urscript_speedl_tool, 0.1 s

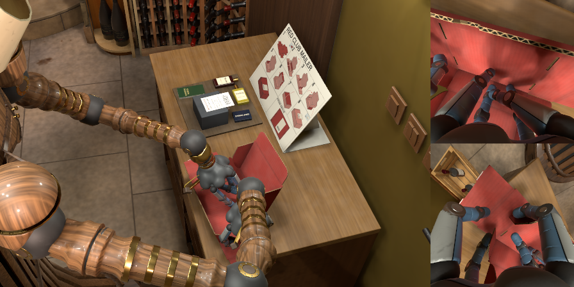R 91 1488 844, -1 100 4, -37 -4 93, 74, tips 0 -49 177, 45 -1 176, 0 44 176, -46 -1 176. L 45 1500 1023, 42 90 -7, -89 43 18, 0, tips 0 -28 160, 31 -5 190, -1 -36 190, -31 -4 189. Base. Camera 2329, 0 77 64, 100 0 0

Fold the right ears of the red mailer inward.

speedl(in_tool([-0.004, 0.007, 0.005, 0.00, 0.00, 0.00]), a=5) # right
rq_move(152) # right
set_thumb([0.000, 0.030, -0.015]) # right
set_index([-0.050, 0.000, -0.013]) # right
set_middle([0.000, -0.049, -0.019]) # right
set_ring([0.048, 0.000, -0.013]) # right
speedl(in_tool([0.000, 0.000, 0.000, 0.00, 0.00, 0.00]), a=5) # left
rq_move(255) # left
set_thumb([0.000, 0.000, 0.000]) # left
set_index([0.014, 0.000, -0.001]) # left
set_middle([0.000, 0.000, 0.000]) # left
set_ring([0.000, 0.000, 0.000]) # left
set_base([0.000, 0.000, 0.00])
